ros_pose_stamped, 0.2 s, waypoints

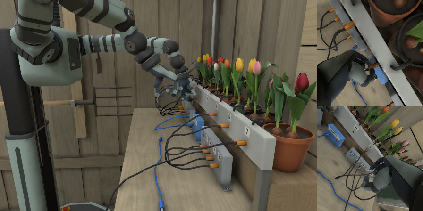R 497 -269 1036, 1 0 -100, 100 0 1, 12, tips 14 22 90, 14 57 91, 5 36 62, -8 34 55. L 650 5 959, 38 -74 -56, 3 -59 80, 1, tips 14 -29 90, 15 -47 91, 6 -38 52, -8 -36 46. Base. Camera 429 -961 1198, 5 96 -26, 100 -6 -1
right_pose: {position: {x: 0.4974, y: -0.2685, z: 1.0365}, orientation: {x: 0.706, y: 0.708, z: 0.005, w: 0.005}}
right_gripper: {position: 0.0125}
right_thumb: {thumb_x: 0.0142, thumb_y: 0.0218, thumb_z: 0.0904}
right_index: {index_x: 0.0142, index_y: 0.0574, index_z: 0.0914}
right_middle: {middle_x: 0.0048, middle_y: 0.0363, middle_z: 0.0620}
right_ring: {ring_x: -0.0084, ring_y: 0.0339, ring_z: 0.0550}
left_pose: {position: {x: 0.6502, y: 0.0047, z: 0.9589}, orientation: {x: 0.877, y: 0.099, z: 0.168, w: 0.439}}
left_gripper: {position: 0.0008}
left_thumb: {thumb_x: 0.0137, thumb_y: -0.0291, thumb_z: 0.0895}
left_index: {index_x: 0.0155, index_y: -0.0473, index_z: 0.0912}
left_middle: {middle_x: 0.0057, middle_y: -0.0376, middle_z: 0.0523}
left_ring: {ring_x: -0.0083, ring_y: -0.0361, ring_z: 0.0463}
base: {forward: 0.0000, left: 0.0000, turn_left: 0.000}

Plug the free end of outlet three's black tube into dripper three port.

right_pose: {position: {x: 0.4981, y: -0.2683, z: 1.0361}, orientation: {x: 0.711, y: 0.704, z: 0.004, w: 0.003}}
right_gripper: {position: 0.0122}
right_thumb: {thumb_x: 0.0141, thumb_y: 0.0212, thumb_z: 0.0902}
right_index: {index_x: 0.0139, index_y: 0.0570, index_z: 0.0914}
right_middle: {middle_x: 0.0052, middle_y: 0.0364, middle_z: 0.0613}
right_ring: {ring_x: -0.0084, ring_y: 0.0338, ring_z: 0.0551}
left_pose: {position: {x: 0.6508, y: 0.0036, z: 0.9590}, orientation: {x: 0.876, y: 0.099, z: 0.170, w: 0.440}}
left_gripper: {position: 0.0000}
left_thumb: {thumb_x: 0.0168, thumb_y: -0.0425, thumb_z: 0.0821}
left_index: {index_x: 0.0185, index_y: -0.0338, index_z: 0.0821}
left_middle: {middle_x: 0.0056, middle_y: -0.0376, middle_z: 0.0524}
left_ring: {ring_x: -0.0083, ring_y: -0.0353, ring_z: 0.0469}
base: {forward: 0.0001, left: 0.0000, turn_left: 0.000}
